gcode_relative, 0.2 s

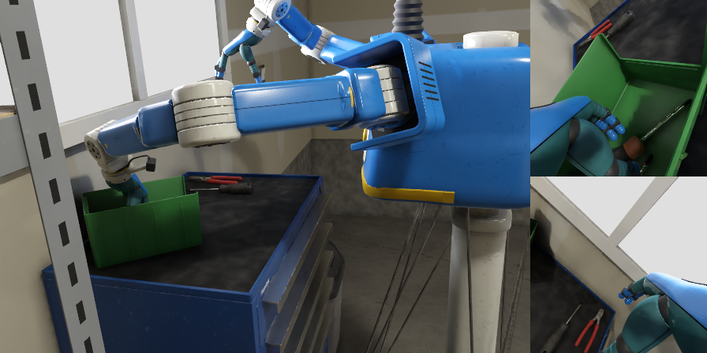R 498 -110 319, 0 0 -100, 100 0 0, 96, tips 15 -12 123, 21 106 124, 4 106 125. L 612 277 41, -8 27 -96, -30 91 28, 45, tips 15 -17 124, 21 -77 126, 4 -77 126. Camera -3 1090 461, 33 -89 -31, -94 -33 -7

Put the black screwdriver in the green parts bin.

T2 G91 G1 X-0.5 Y0.2 Z43.1 A0.0 B0.0 C0.0 S55.5
